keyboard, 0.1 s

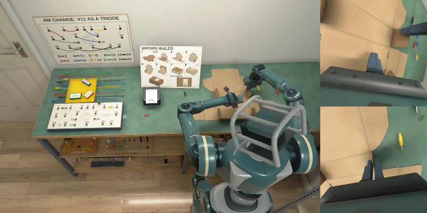R 581 1302 1034, -1 100 8, 100 0 2, 7. L 475 1309 922, 40 81 43, 89 -45 1, 0. Base. Camera 1360, -2 82 57, 100 2 0

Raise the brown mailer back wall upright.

R> x7 L> d4 f9 s6 i1
